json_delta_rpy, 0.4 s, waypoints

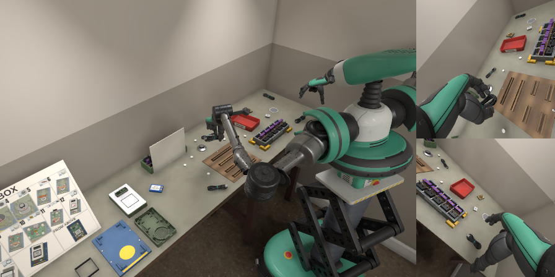R 470 -157 178, 0 0 -100, 87 50 0, 96, tips 15 -12 123, 24 106 124, 6 106 125, -10 40 66, -22 39 60. L 384 433 182, -1 0 -100, -98 22 1, 27, tips 15 -25 124, 23 -67 125, 6 -67 125, -10 -43 56, -22 -42 51. Base. Camera -517 891 964, 72 -32 -62, -41 -91 0

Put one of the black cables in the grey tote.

{"right": {"position": {"x": -0.5, "y": 0.1, "z": 0.3}, "rotation": {"roll": -0.1, "pitch": 0.0, "yaw": 0.0}, "thumb": {"thumb_x": 0.2, "thumb_y": 0.0, "thumb_z": 0.1}, "index": {"index_x": 0.4, "index_y": 0.3, "index_z": 0.5}, "middle": {"middle_x": 0.0, "middle_y": 0.1, "middle_z": 0.0}, "ring": {"ring_x": -0.1, "ring_y": -0.1, "ring_z": 0.2}, "little": {"little_x": 0.2, "little_y": 0.0, "little_z": 0.1}}, "left": {"position": {"x": -0.6, "y": 0.1, "z": 0.2}, "rotation": {"roll": 0.0, "pitch": -0.1, "yaw": 0.0}, "grip": 0.13, "thumb": {"thumb_x": 0.7, "thumb_y": -15.9, "thumb_z": -4.0}, "index": {"index_x": -0.9, "index_y": 7.6, "index_z": -1.9}, "middle": {"middle_x": 0.2, "middle_y": 8.4, "middle_z": -2.9}, "ring": {"ring_x": -0.2, "ring_y": 0.6, "ring_z": -0.1}, "little": {"little_x": 0.4, "little_y": 0.0, "little_z": -0.1}}, "base": {"forward": -23.2, "left": 12.8, "turn_left": 12.4}}
